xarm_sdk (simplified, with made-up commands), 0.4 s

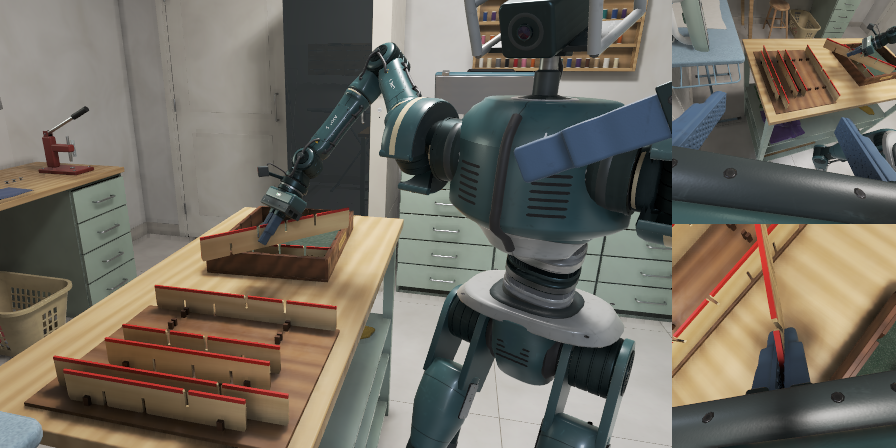R 185 -548 135, 62 -10 -78, -15 -99 0, 4. L 504 204 472, 6 -89 -45, -100 -7 0, 110. Base. Camera 837 311 523, -69 -65 -31, -69 72 0
right.set_servo_cartesian([184.7, -548.4, 134.6, 179.8, -38.8, -8.8])
right.set_gripper_position(28)
left.set_servo_cartesian([504.0, 203.9, 472.5, 179.4, -63.0, -85.5])
left.set_gripper_position(850)
base.move(0.0, 0.0, 0.0)

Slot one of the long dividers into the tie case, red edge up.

right.set_servo_cartesian([97.9, -575.1, 130.7, 180.2, -38.9, 7.0])
right.set_gripper_position(0)
left.set_servo_cartesian([504.2, 203.9, 472.4, 179.4, -62.9, -85.5])
